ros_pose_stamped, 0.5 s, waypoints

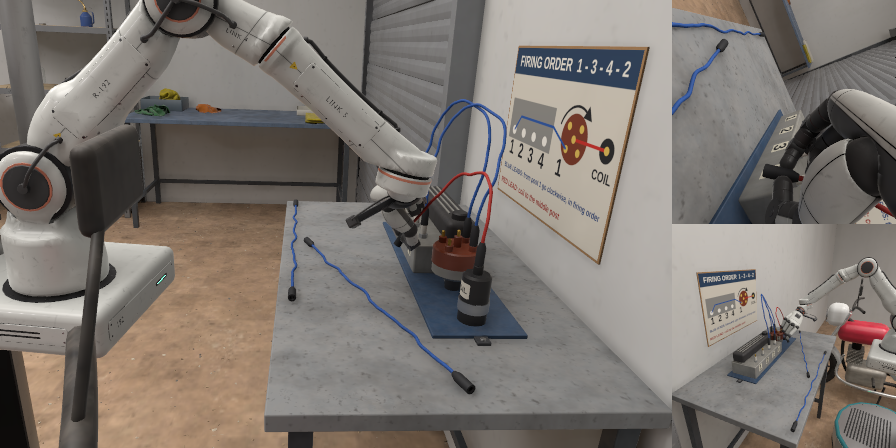R 652 282 92, 37 39 -85, -39 89 24, 0, tips 24 50 154, 26 80 156, 9 64 89, -15 61 79, -32 60 72. Base. Camera 582 -747 474, -7 94 -33, 99 9 4
pose: {position: {x: 0.6517, y: 0.2819, z: 0.0918}, orientation: {x: -0.167, y: 0.946, z: 0.166, w: 0.223}}
gripper: {position: 0.0005}
thumb: {thumb_x: 0.0240, thumb_y: 0.0504, thumb_z: 0.1535}
index: {index_x: 0.0260, index_y: 0.0803, index_z: 0.1557}
middle: {middle_x: 0.0094, middle_y: 0.0641, middle_z: 0.0892}
ring: {ring_x: -0.0147, ring_y: 0.0611, ring_z: 0.0793}
little: {little_x: -0.0316, little_y: 0.0599, little_z: 0.0720}
base: {forward: 0.0000, left: 0.0000, turn_left: 0.000}

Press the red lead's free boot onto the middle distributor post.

pose: {position: {x: 0.7213, y: 0.2458, z: 0.1959}, orientation: {x: -0.043, y: 0.899, z: 0.069, w: 0.431}}
gripper: {position: 0.0000}
thumb: {thumb_x: 0.0267, thumb_y: 0.0683, thumb_z: 0.1453}
index: {index_x: 0.0297, index_y: 0.0624, index_z: 0.1455}
middle: {middle_x: 0.0094, middle_y: 0.0642, middle_z: 0.0892}
ring: {ring_x: -0.0150, ring_y: 0.0615, ring_z: 0.0789}
little: {little_x: -0.0310, little_y: 0.0598, little_z: 0.0721}
base: {forward: 0.0001, left: -0.0001, turn_left: 0.000}
